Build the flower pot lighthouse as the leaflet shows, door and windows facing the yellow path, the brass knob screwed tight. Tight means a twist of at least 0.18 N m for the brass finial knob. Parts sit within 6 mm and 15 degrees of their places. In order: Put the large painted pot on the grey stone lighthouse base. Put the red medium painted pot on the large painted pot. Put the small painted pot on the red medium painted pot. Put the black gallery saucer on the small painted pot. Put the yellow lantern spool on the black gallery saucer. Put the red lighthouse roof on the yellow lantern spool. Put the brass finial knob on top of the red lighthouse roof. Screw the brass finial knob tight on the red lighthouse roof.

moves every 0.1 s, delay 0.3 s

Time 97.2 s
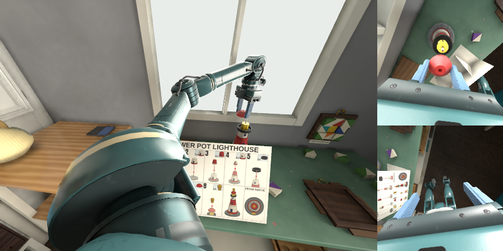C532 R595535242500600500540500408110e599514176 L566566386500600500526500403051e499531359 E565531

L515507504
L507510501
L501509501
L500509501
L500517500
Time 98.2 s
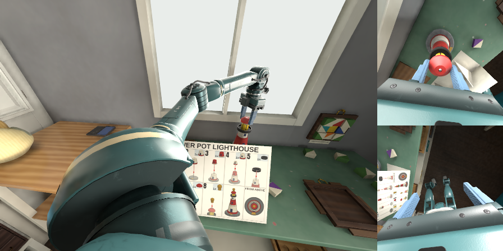C532 R595535242500600500540500408110e599514175 L573577389500600500526500403051e507534357 E565531

hold
hold
hold
hold
hold
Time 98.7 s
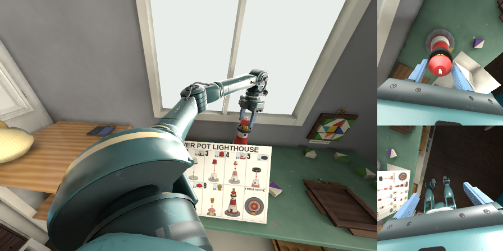C532 R595535242500600500540500408110e599514175 L573578389500600500526500403069e506536357 E565531

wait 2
L500487500
L499474500
L491469500500497500500
L479474500500494501495
L463491502500489501500
L452509503500486500497
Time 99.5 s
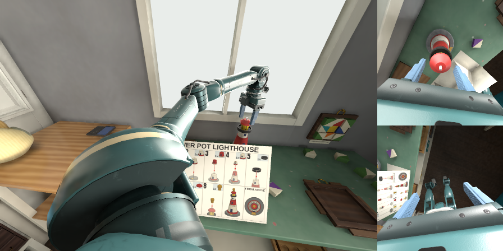C532 R595535242500600500540500408110e599514175 L573571389500600500526500404069e506532357 E565531

L446519503500485500500
L446520502500484500500
L448521501500484500500
L448522502499484500496
L447522502499484501500
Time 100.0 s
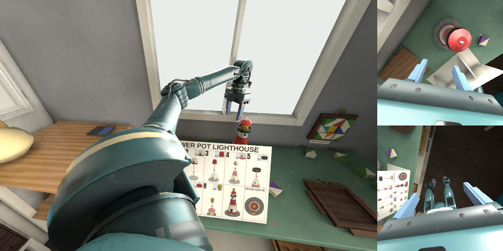C532 R595535242500600500540500408110e599514175 L550572390500600501548501412062e480537362 E565531

L448521502500484501500
L448522502500484500500
L448522502500485500497
Re500501500 L448522502500484500500e460507480
L448522502499484500500
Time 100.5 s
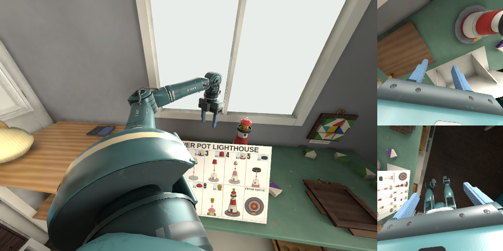C532 R595535242500600500540500408110e599514175 L522584391500600501572501430058e453541357 E565531

L449522502499485500500
L448522502500485501496
L448521502500484501500e471503476
L448522502500484500500e474504476
L447522503500484500500e476506475
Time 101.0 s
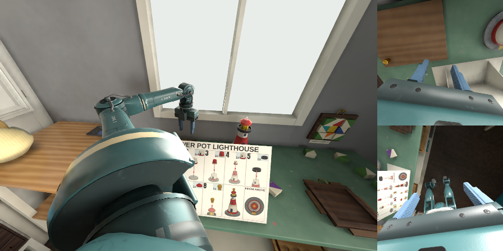C532 R595535242500600500540500408110e599514176 L493596392500600500589500454051e433543345 E565531

L448521502500484500497
L448522502500484500500
L448522502500484501500
L449522502500485501500e488505483
L449522502501485500497e489508483
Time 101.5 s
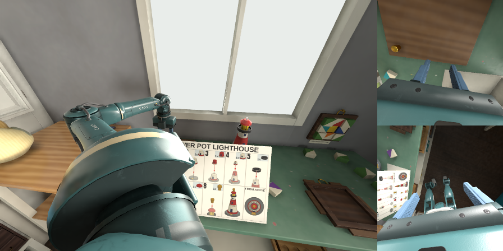C532 R595536242500600500540500408110e599514176 L465608394500600499599500483048e420545333 E565531

L448522502501484500500e491507485
L450521502500484500500e495506491
L456518501500486500500e497506495
L464515501500489500500e498507495
L479508501
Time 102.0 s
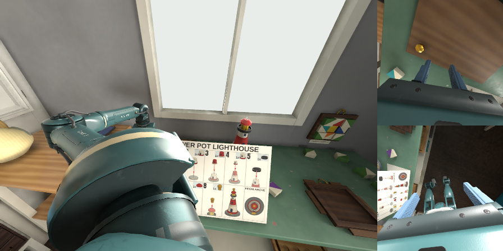C532 R595535242500600500540500408110e599514176 L437620395500600500599500513045e415548326 E565531

L493502500500498501500
L500500500
hold
L500502500
L501510500
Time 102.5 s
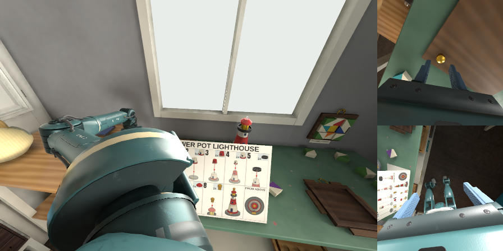C532 R595535242500600500540500408110e599514176 L424625396500600500597500526045e415550325 E565531

L501519500
L501524501
L501526501
L501523500e504511501
L500517500e503510499
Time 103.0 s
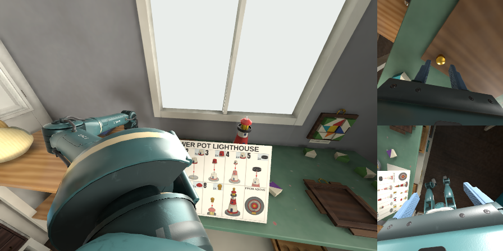C532 R595535242500600500540500408110e599514176 L424630396500600499597500526045e416552326 E565531

L500509500
hold
hold
L500500500501500500494
hold
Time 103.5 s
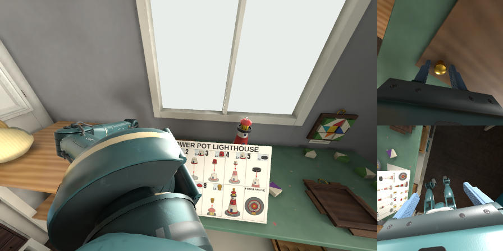C532 R595535242500600500540500408110e599514176 L425640396500600499597500526045e418556327 E565531

L500500500500500500494
L500499500500500500494
hold
L500500500500500500494
hold
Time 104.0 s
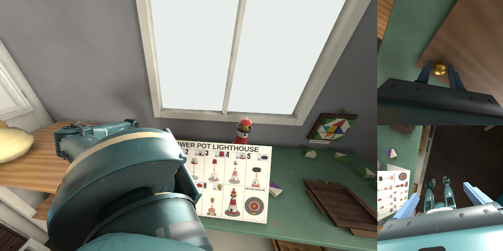C532 R595535242500600500540500408110e599514176 L425640396500600500597500526034e418556327 E565531

L500500500500500500494
hold
L500500500500500500494
hold
hold
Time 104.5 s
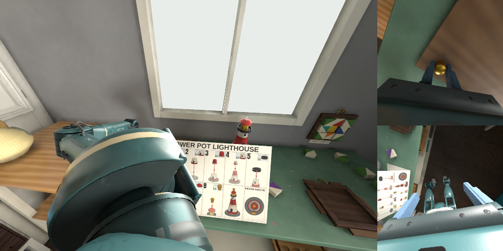C532 R595535242500600500540500408110e599514176 L425640396500600500597500526026e418556327 E565531

L500491500
L503480500
L515471501499497500500
L529466502499493500500e499487501
L540467504500490500500e502491505
L546470505500488500500
L548472505500488500500
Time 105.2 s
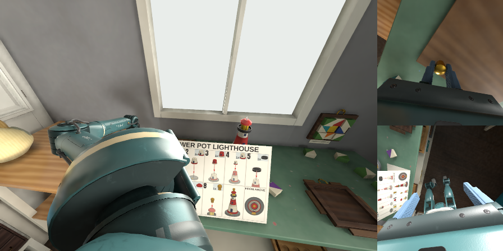C532 R595535242500600500540500408110e599514176 L429630396500600500596500529026e417551327 E565531

L550472505500488500500
L550472505500488500500e514497519
L549472505499488500500
L549472505500488499500
L549473505500489499500
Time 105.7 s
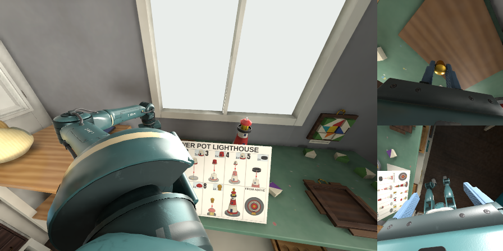C532 R595535242500600500540500408110e599514176 L454614398499600500587500549026e421547334 E565531

L548472505500488500500
L548472505500488500500e527499523
L549472505500488500500
L549472505500488500500
L549472505500488500500
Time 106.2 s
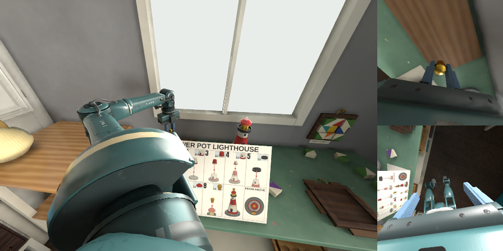C532 R595535242500600500540500408110e599514176 L478600401500600500576500565026e431544343 E565531

L549472505500488500500
L550472505500488500500
L549473504500488500500
L549473504500488500500
L549474502500488500500
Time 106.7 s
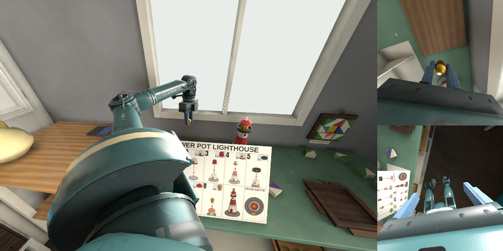C532 R595536242500600500540500408110e599514175 L508584403500600500557500582026e454541357 E565531

L551477499500488500500
L552480497501488500500
L554483494501488500500
L553486491500488500500e548485495
L554489487500488500500
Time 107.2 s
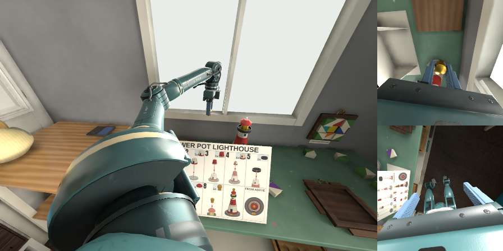C532 R595536242500600500540500408110e599514176 L532571404500600499539501592026e475537361 E565531

L554491485500487499500
L553495482500488500500
L551498480500488500500
L543500482501490500500
L531500487501493500500
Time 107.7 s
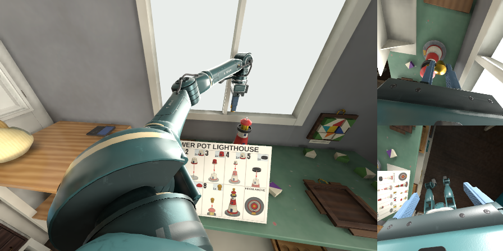C532 R595535242500600500540500408110e599514176 L564563398500600499514501599026e508528356 E565531

L516500493
L505500498500499500500
hold
hold
L494500499
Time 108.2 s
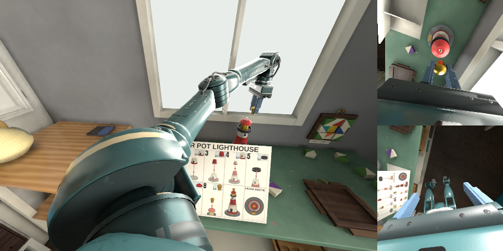C532 R595535242500600500540500408110e599514176 L581563390500600500501500600026e521527349 E565531

L488500498
L483502498500500499500
L482504497
L488507497
L497508498
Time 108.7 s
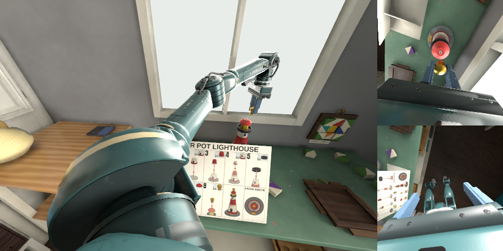C532 R595535242500600500540500408110e599514176 L577563390500600500500500600026e514528353 E565531

L501508500
L500507501
L499507500
L500506500
L500503500
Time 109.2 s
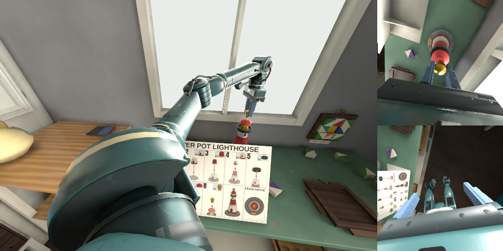C532 R595535242500600500540500408110e599514176 L573567389500600500500500600026e509531356 E565531

hold
L500501501
hold
L500501501500504500500
L500501501500522500500
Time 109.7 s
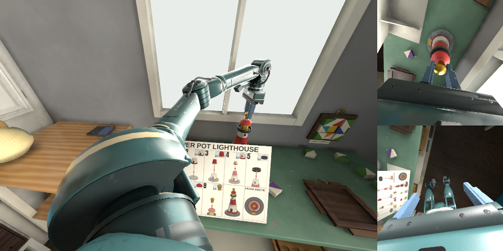C532 R595535242500600500540500408110e599514176 L573569389501600500500500600026e508532356 E565531

L500501501500542500500
L500501501500552500500
L500501501500554500500
L500501501500554499500
L500501501500554499500
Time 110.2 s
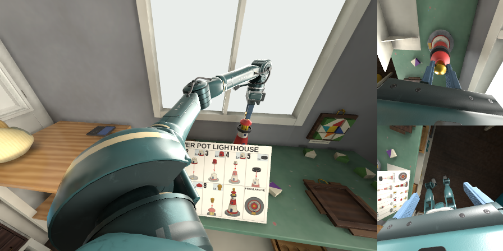C532 R595535242500600500540500408110e599514176 L573569389500600500550500587026e509532356 E565531

L500501501500554499500
L500501501500554499500
L500501501500554499500
L500501501500554499500
L500501501499554499500
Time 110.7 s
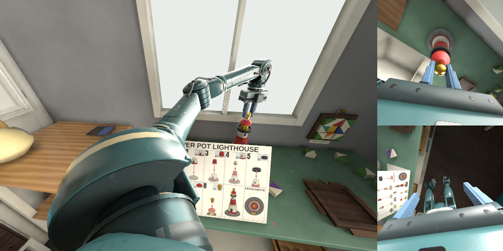C532 R595535242500600500540500408110e599514176 L573569389500600500599500515026e509532356 E565531

L500501501499554499500
L501501501500554499500
L501501501500554499500
L501501501499554499500
L501501501499554499500
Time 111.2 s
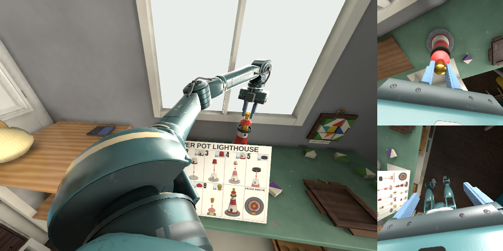C532 R595535242500600500540500408110e599514176 L573569389499600500557501418026e509532356 E565531

L501501501499553499500
L501501500499554498500
L501501500499554499500
L501501500499553499500
L500501500499554499500e498496500
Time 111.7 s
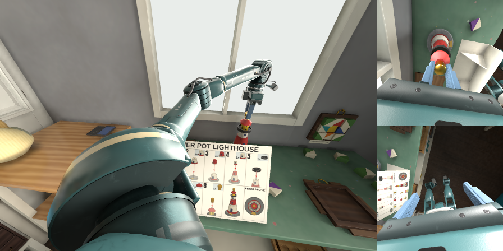C532 R595535242500600500540500408110e599514176 L573569389500600501462500408026e509532356 E565531

L500501500499554499500
L500501500500554500500
L500501500500554500500
L500501500499554499500
L500501500499553499500
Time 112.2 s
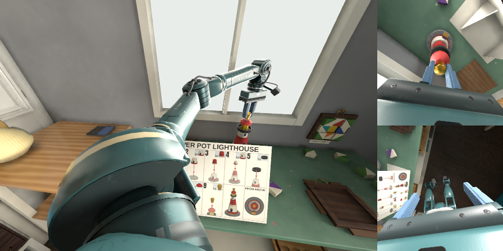C532 R595535242500600500540500408110e599514176 L573569389500600500402500482026e508531356 E565531

L500501500500553499500
L500501500500550499500
L500501500500531500500
L500501500500511500500
hold
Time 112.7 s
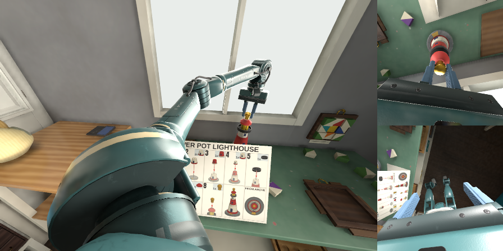C532 R595535242500600500540500408110e599514176 L573569389500600500431500572026e508531356 E565531

hold
L500501500499500500515
L500501500499496500513
L500500500500477500500
L500499500501457500500
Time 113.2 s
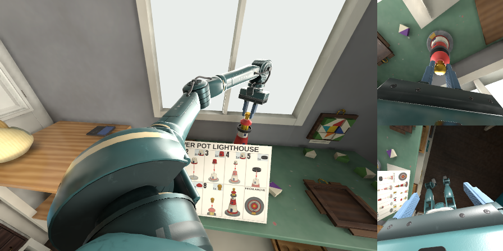C532 R595535242500600500540500408110e599514176 L573569389500600500438500579031e509531356 E565531

L500500500500447500500
L500500500500445500500
L500500500500445501500
L500500500500445501500
L500500500500445501500
